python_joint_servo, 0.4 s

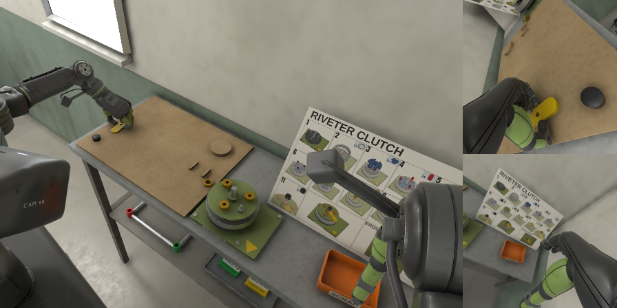R joints 6 125 38 98 -61 87 -152, 357 -338 383, 0 0 -100, 100 0 0, 96, tips 15 -12 123, 21 106 124, 4 106 125, -13 107 122, -28 104 102. L joints 90 74 -96 61 130 -75 -95, 479 514 6, 17 6 -98, -32 95 0, 15, tips 17 -23 106, 18 -64 107, 6 -44 74, -10 -40 66, -22 -39 60. Torso joints 321. Base. Camera 79 -305 736, 56 44 -70, 67 -74 7
right.servo_j([0.103, 2.173, 0.661, 1.715, -1.064, 1.526, -2.659])
right.gripper.move(0.096)
right.move_thumb(0.015, -0.012, 0.123)
right.move_index(0.021, 0.106, 0.124)
right.move_middle(0.004, 0.106, 0.125)
right.move_ring(-0.013, 0.107, 0.122)
right.move_little(-0.028, 0.104, 0.102)
left.servo_j([1.570, 1.289, -1.674, 1.056, 2.274, -1.302, -1.664])
left.gripper.move(0.015)
left.move_thumb(0.017, -0.023, 0.106)
left.move_index(0.018, -0.064, 0.107)
left.move_middle(0.006, -0.044, 0.074)
left.move_ring(-0.010, -0.040, 0.066)
left.move_little(-0.022, -0.039, 0.060)
torso.move(0.321)
base.move(0.000, 0.000, 0.000)

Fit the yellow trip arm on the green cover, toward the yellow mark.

left.servo_j([1.581, 1.292, -1.669, 1.060, 2.263, -1.314, -1.653])
left.gripper.move(0.000)
left.move_thumb(0.018, -0.037, 0.103)
left.move_index(0.020, -0.053, 0.103)
left.move_middle(0.006, -0.044, 0.069)
left.move_ring(-0.010, -0.040, 0.061)
left.move_little(-0.020, -0.039, 0.056)
